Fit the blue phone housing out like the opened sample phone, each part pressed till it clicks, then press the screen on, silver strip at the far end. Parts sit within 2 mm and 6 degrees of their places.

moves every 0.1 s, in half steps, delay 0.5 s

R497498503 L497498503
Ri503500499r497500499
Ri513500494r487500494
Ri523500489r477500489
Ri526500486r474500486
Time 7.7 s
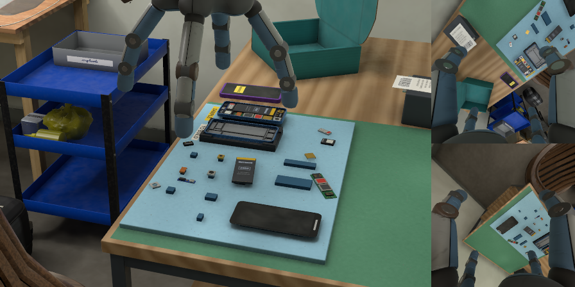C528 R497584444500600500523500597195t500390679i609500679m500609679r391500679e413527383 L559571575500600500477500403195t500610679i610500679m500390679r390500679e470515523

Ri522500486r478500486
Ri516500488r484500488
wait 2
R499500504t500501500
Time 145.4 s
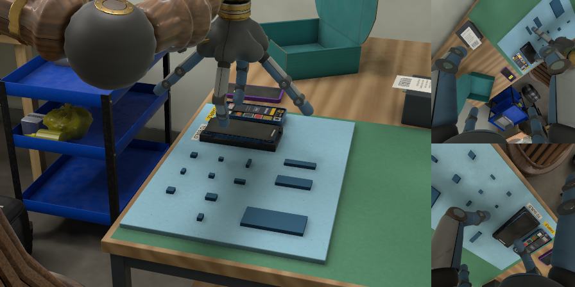C528 R511635534499600500530501595077t500452678i646500657m500548678r354500658e468567440 L559546575500600500477500403195t500610679i610500679m500390679r390500679e469502527

R500506508t500501500i503500497m500499500r499500499
R500502502500502498500t500505497i500500499m500493496r504500503
R500500502t500492501i504500496m500505493r496500497
Rt500499494m500505495
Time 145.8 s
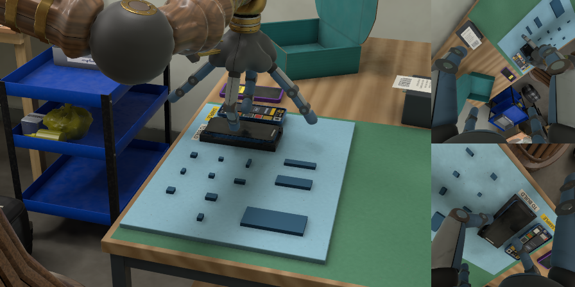C528 R515642545499600499531501595063t500458675i644500659m500541676r356500659e471570450 L559546576500600500477500403195t500610679i610500679m500390679r390500679e469502527

Rt500493501m500512503
hold
Rt500496503
R498500500
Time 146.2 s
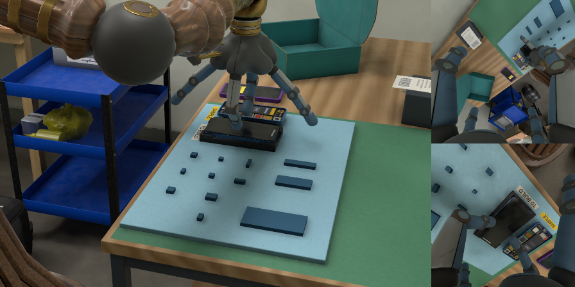C528 R515644546500600500532500595045t500466672i643500659m500531672r358500660e472572452 L559546575500600500477500403195t500610679i610500679m500390679r390500679e469502527

R498506500t500501499
R498514500
R498516500t500499500
R498514500
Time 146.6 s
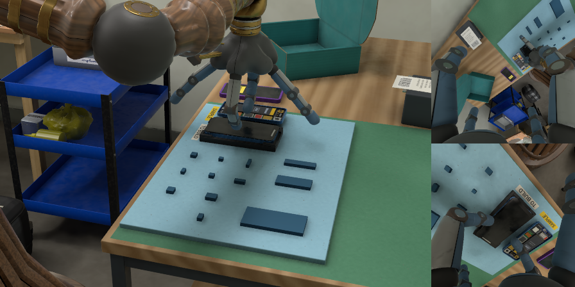C528 R515644547500600500532500595062t500459673i646500657m500541672r354500657e472572452 L559546576500600500477500403195t500610679i610500679m500390679r390500679e469502527

R496512501
R496510501t500503496m500497496
R498506501t500506493m500495493
Rt500506493m500501500
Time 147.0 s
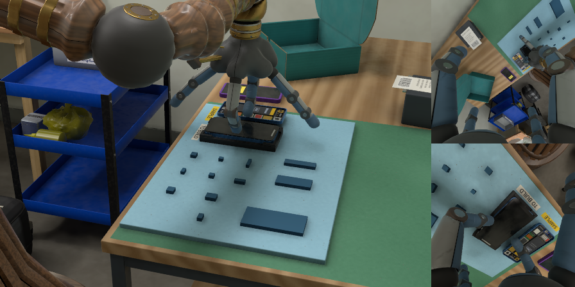C528 R516647546500600500532500595061t500460672i646500657m500541673r354500657e471573452 L559546576500600500477500403195t500610679i610500679m500390679r390500679e469502527

Rt500504495m500502503
Rt500502501i500500501m500497499r501500501
R498498500t500499504i497500503m500493496r504500504
Ri494500505r506500506
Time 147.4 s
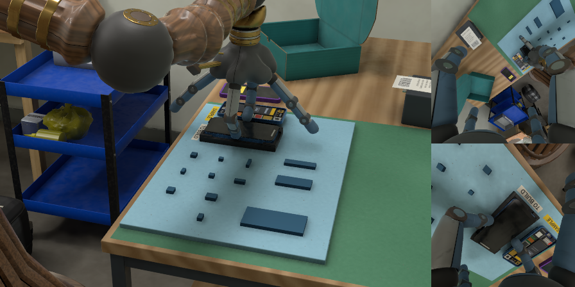C528 R515649546500600500532500595057t500462669i646500657m500539669r354500657e471575452 L559546576500600500477500403195t500610679i610500679m500390679r390500679e469502527

Rt500499501i493500506m500495496r507500506
Ri492500506r506500504
Rt500500499i492500506r505500504
Rt500501499i492500506m500495497r505500503
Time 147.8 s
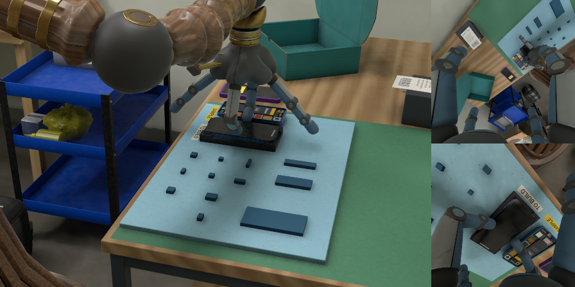C528 R515649546500600500532500595054t500465666i646500657m500539670r354500658e471575452 L559546576500600500477500403195t500610679i610500679m500390679r390500679e469502527

Ri493500505m500495497r506500504
Rr504500503
Ri497500502m500495497r505500503
R497492497i498500501
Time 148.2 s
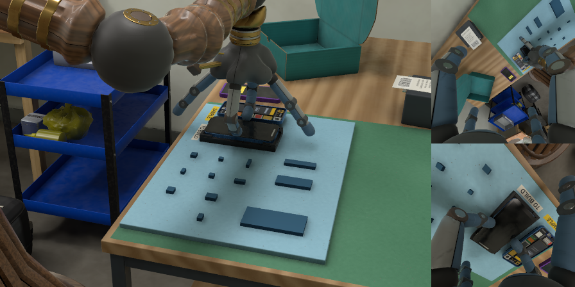C528 R515649547500600500532500595053t500464668i637500665m500537667r363500665e471574453 L559546576500600500477500403195t500610679i610500679m500390679r390500679e469502527

R497484497r502500501
R499476498500498500500t500500499m500495497r501500500
R499474498e504484499
R499484498500498500500t500501499m500496497e504486499
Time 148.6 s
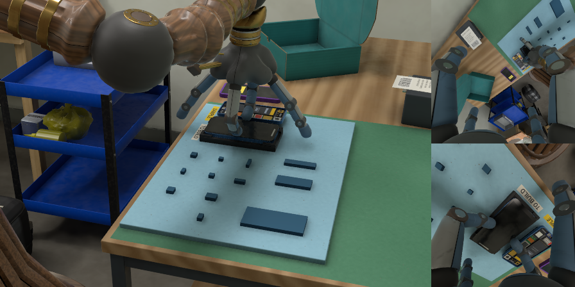C528 R515649547500600500532500595052t500465667i630500670m500537667r368500668e471575453 L559546576500600500477500403195t500610679i610500679m500390679r390500679e469502527

R498496500500496500500t500501499m500498498
R500502500t500503496m500497497
Rm500497498
R498500501
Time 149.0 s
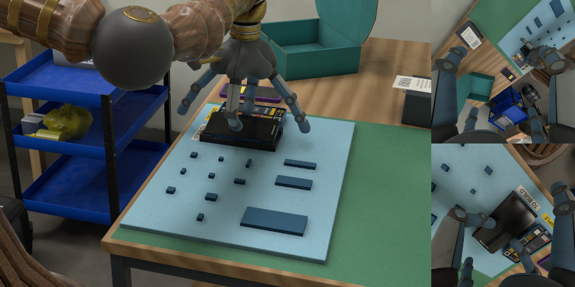C528 R515645546500600500531500595048t500465666i629500670m500533664r371500670e472572452 L559546576500600500477500403195t500610679i610500679m500390679r390500679e469502527

Rt500498500i508500495m500501501r492500495
R498498500t500502501i517500487m500497502r483500488
Rt500498501i515500489m500505502r487500491
Rt500495506i511500491m500510509r490500492
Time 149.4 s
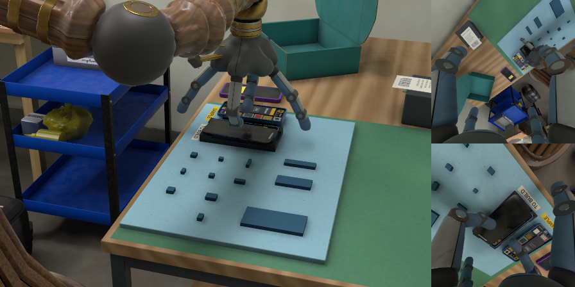C528 R516645546500600500529500596043t500468663i629500670m500530662r372500670e472572452 L559546575500600500477500403195t500610679i610500679m500390679r390500679e469502527

R498496500t500491510m500512510
R498490501t500493508r497500497
R498484501t500495505
R498478500t500496503
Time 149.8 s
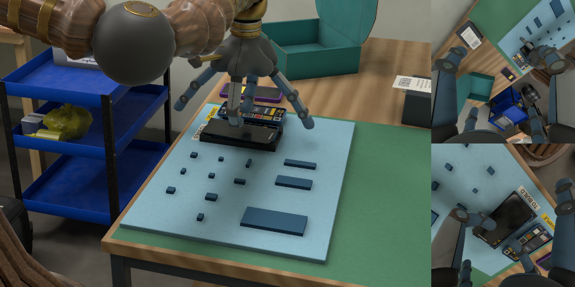C528 R516645546500600500529500596041t500468663i642500661m500529663r358500661e472572452 L559546576500600500477500403195t500610679i610500679m500390679r390500679e469502527

R498472500t500499500
R498476500t500501499
R498482501
R498488501
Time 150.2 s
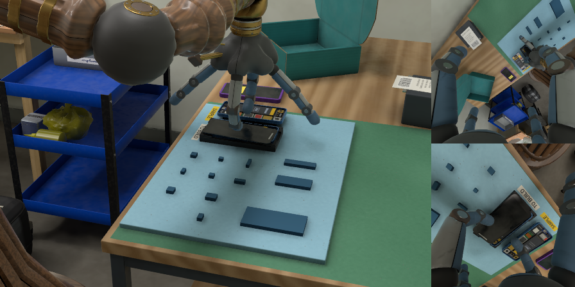C528 R516643546500600500529500596062t500459673i646500657m500541673r355500658e472571452 L559546576500600500477500403195t500610679i610500679m500390679r390500679e469502527

hold
hold
R498498500
hold
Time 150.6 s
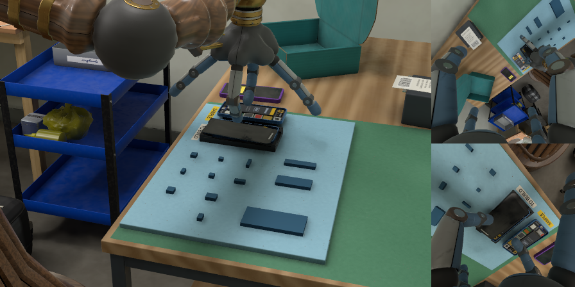C528 R516639546500600500529500596063t500459673i646500657m500541673r354500657e472569451 L559546576500600500477500403195t500610679i610500679m500390679r390500679e469502527

hold
R499504498t500498502m500502502
R501510494t500497504m500503504
R504516493t500492506m500508506
R501522494t500489504m500510504
R499526498
R498526500e498510501
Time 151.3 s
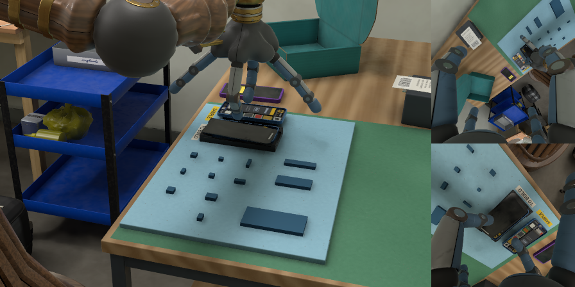C528 R516638546500600500529500596063t500459673i646500657m500542673r354500657e472569451 L559546576500600500477500403195t500610679i610500679m500390679r390500679e469502527

R498522500e500504502
R498520500
R498516501
R498510501t500502500m500499500
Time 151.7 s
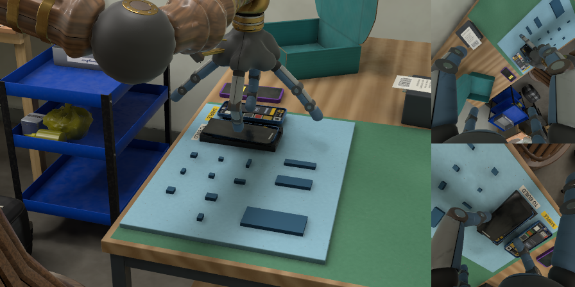C528 R516643545499600500529500596084t500448678i646500657m500551679r354500657e472572451 L559546575500600500477500403195t500610679i610500679m500390679r390500679e469502527

R500504502i498500502m500496499r501500501
R500500502i499500500m500498500r499500500
R501498502i499500501m500498500r500500501
R503498503t500504499i496500504m500494499r504500504
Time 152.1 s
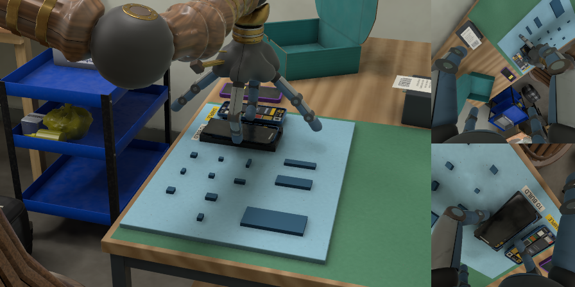C528 R516648545499600500529500596087t500446679i646500657m500553679r354500657e471573451 L559546576500600500477500403195t500610679i610500679m500390679r390500679e469503527

R503498505t500504500i501500499m500497500r501500501
Rt500502500i499500501m500496499r501500501
R501498502t500500501i502500498m500500501r497500497
R501498502m500498500
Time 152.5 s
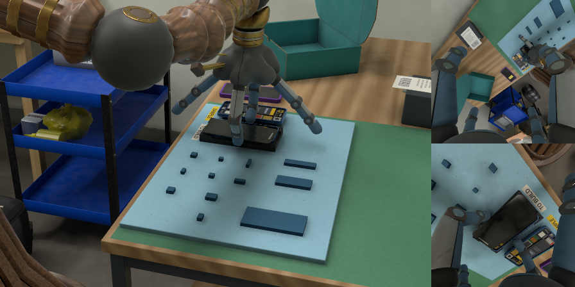C528 R517649545500600500529500596083t500448679i645500658m500551679r353500657e471573452 L559546576500600500477500403195t500610679i610500679m500390679r390500679e469502527

Rt500503499i498500502m500494499r500500499
Rt500502500i501500499m500499500r498500498
Rt500502500r495500496
Rt500501501m500503501r495500496
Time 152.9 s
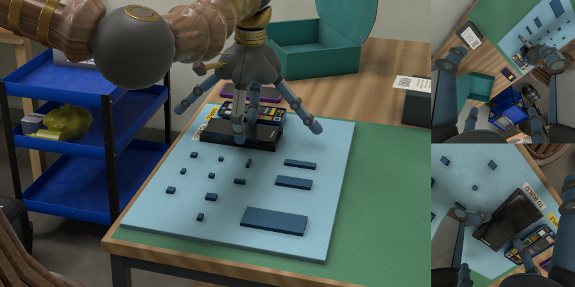C528 R518649546500600500529500596076t500451678i645500659m500547678r356500659e472573453 L559546576500600500477500403195t500610679i610500679m500390679r390500679e469503527

Rr496500496
R500498502t500501500
Rr499500499
R499498504r496500496
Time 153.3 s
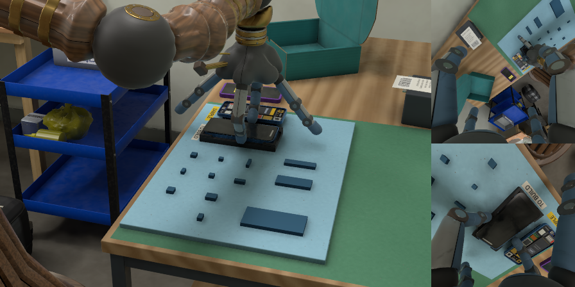C528 R518649546500600500529500596072t500453678i645500659m500544678r359500662e472573453 L559546576500600500477500403195t500610679i610500679m500390679r390500679e469503527

hold
Rr496500496
hold
hold
